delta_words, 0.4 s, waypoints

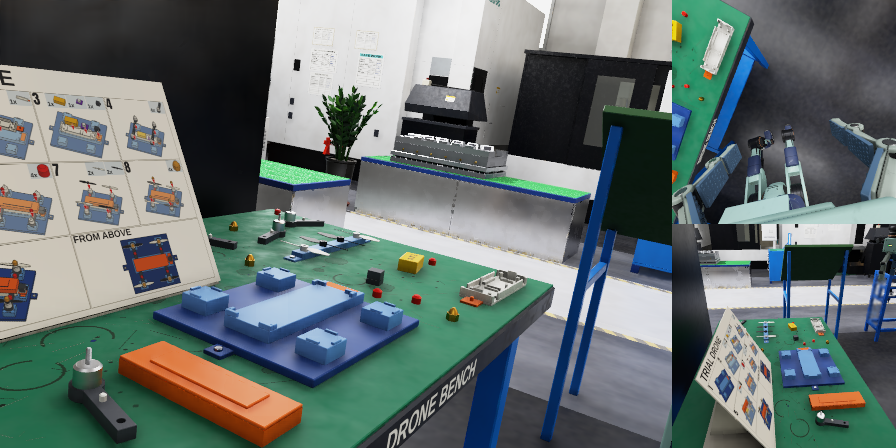R 523 -7 748, 0 100 0, 99 0 16, 138. Base. Camera 287, 3 21 98, 99 -13 0

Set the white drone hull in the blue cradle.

R left 7 up 1 away 8 cw 2 close 40
